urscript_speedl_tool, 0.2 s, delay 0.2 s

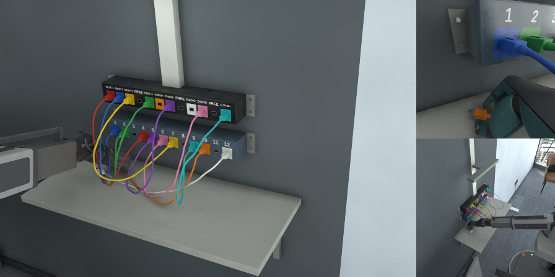R -352 803 1419, -23 79 57, 92 -1 40, 9, tips 15 28 122, 15 68 123, 6 36 87, -8 32 78, -18 32 71. Base. Camera 820, -2 46 89, 100 5 0

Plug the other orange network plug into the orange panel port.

speedl(in_tool([0.001, 0.001, 0.002, 0.00, 0.00, 0.00]), a=5)
rq_move(238)
set_thumb([-0.001, 0.016, 0.000])
set_index([0.000, -0.012, 0.000])
set_middle([0.000, 0.000, 0.000])
set_ring([0.000, 0.000, 0.000])
set_little([0.000, 0.000, 0.000])
set_base([0.000, 0.000, 0.00])
